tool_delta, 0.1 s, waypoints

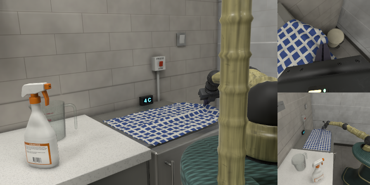R 367 371 1360, -3 77 64, 99 -6 12, 3. Camera 401, -1 21 98, 100 5 0

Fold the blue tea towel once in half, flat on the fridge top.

R506486481500500500499
